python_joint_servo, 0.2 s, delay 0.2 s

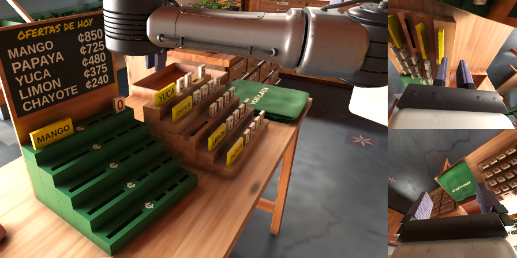R joints 122 63 -96 129 -65 98 -113, 359 -269 429, 0 0 -100, 0 100 0, 94. L joints 94 43 -95 88 90 -86 -27, 599 267 271, 6 1 -100, 94 33 6, 22. Torso joints 463. Camera -179 747 573, 68 -54 -49, -62 -78 1
right.servo_j([2.132, 1.099, -1.683, 2.257, -1.127, 1.710, -1.967])
right.gripper.move(0.094)
left.servo_j([1.632, 0.756, -1.658, 1.530, 1.564, -1.493, -0.464])
left.gripper.move(0.022)
torso.move(0.463)

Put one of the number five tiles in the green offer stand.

right.servo_j([2.125, 1.102, -1.687, 2.263, -1.136, 1.703, -1.966])
left.servo_j([1.612, 0.529, -1.649, 1.375, 1.592, -1.503, -0.355])
torso.move(0.467)
